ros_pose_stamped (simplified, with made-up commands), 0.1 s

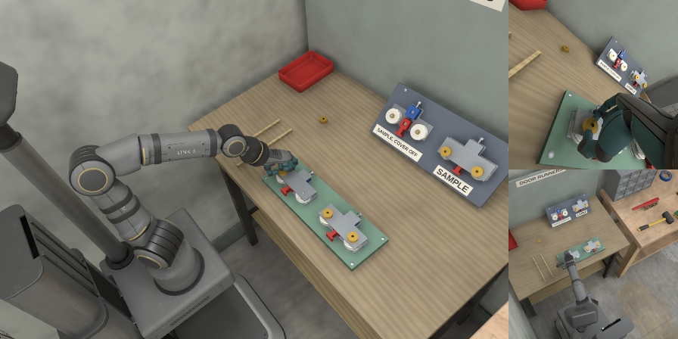R 433 -28 42, 0 0 -100, 91 -41 0, 11, tips 15 23 90, 14 55 92, 5 38 53. Base. Camera 102 -608 891, 25 59 -77, 80 -57 -17
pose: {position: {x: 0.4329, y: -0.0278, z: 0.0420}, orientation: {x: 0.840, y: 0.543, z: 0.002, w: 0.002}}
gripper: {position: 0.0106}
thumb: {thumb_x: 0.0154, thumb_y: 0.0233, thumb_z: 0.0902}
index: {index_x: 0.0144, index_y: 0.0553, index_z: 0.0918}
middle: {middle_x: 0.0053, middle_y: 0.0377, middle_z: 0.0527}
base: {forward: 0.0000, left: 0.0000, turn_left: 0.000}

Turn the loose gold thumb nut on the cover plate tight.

pose: {position: {x: 0.4334, y: -0.0265, z: 0.0410}, orientation: {x: 0.826, y: 0.563, z: -0.001, w: -0.001}}
gripper: {position: 0.0088}
thumb: {thumb_x: 0.0143, thumb_y: 0.0233, thumb_z: 0.0902}
index: {index_x: 0.0144, index_y: 0.0548, index_z: 0.0918}
middle: {middle_x: 0.0053, middle_y: 0.0377, middle_z: 0.0526}
base: {forward: 0.0001, left: 0.0000, turn_left: 0.000}
